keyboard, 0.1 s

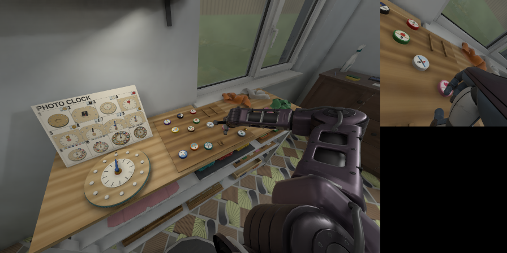R 188 488 504, 1 100 3, 15 -3 99, 15, tips 14 20 90, 14 59 92, 5 36 62, -8 33 55, -18 33 50. Base. Camera 555, 0 67 74, 100 0 0

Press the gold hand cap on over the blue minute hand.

> d28 f5 w10 q2
